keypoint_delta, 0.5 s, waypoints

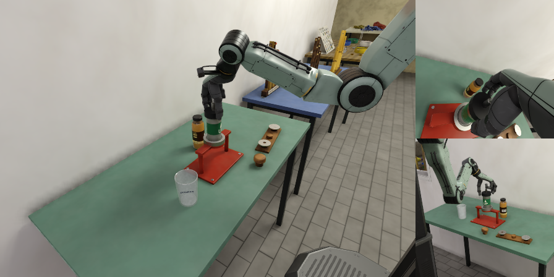R 10 340 764, 1 100 0, -35 0 94, 77, tips 20 7 149, 31 104 150, 8 103 150, -13 49 73. Camera 1401, -2 52 86, 100 3 0

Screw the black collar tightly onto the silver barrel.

R500500501546501545450501451t500502500i499500500m500501500r500499507
